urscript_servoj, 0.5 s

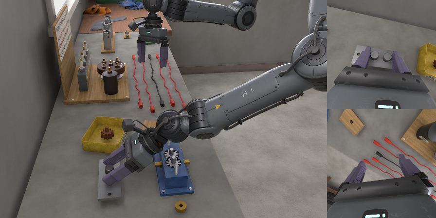R joints 10 -6 -25 95 25 -103 128, 460 -47 1030, 2 15 -99, 80 -60 -7, 94. L joints 8 45 -45 77 14 -23 -119, 544 421 910, 80 14 -59, 17 -99 -1, 60. Torso joints 726. Base. Camera 385 1055 1465, 3 -87 -50, -100 -3 0
servoj([0.1733, -0.1118, -0.4326, 1.6640, 0.4380, -1.8029, 2.2383]) # right
rq_move(0) # right
servoj([0.1311, 0.7940, -0.7908, 1.3378, 0.2523, -0.3982, -2.0712]) # left
rq_move(93) # left
set_torso([0.726])
set_base([0.000, 0.000, 0.0000])

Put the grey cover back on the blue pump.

servoj([-0.0824, 0.9713, -0.8044, 1.7398, 0.4480, -0.5755, -2.1072]) # left
rq_move(120) # left
